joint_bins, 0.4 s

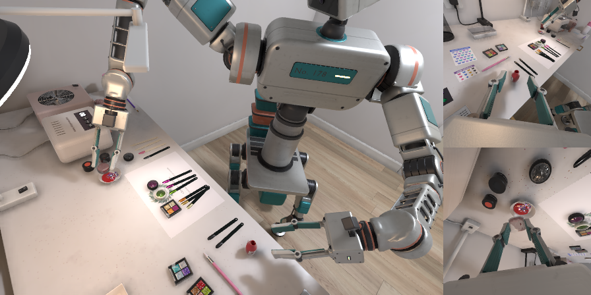R joints 16 129 -56 118 12 -2 85, 433 -678 70, 55 -12 -83, -14 96 -23, 39. L joints 72 10 -59 69 -100 71 -76, 638 -132 87, -8 -86 -50, -100 9 0, 56. Torso joints 189. Camera 923 -325 633, -75 3 -66, -7 99 11

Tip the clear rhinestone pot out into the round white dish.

167 74 127 120 131 85 160 58 127 128 130 128 126 129 127 100 128
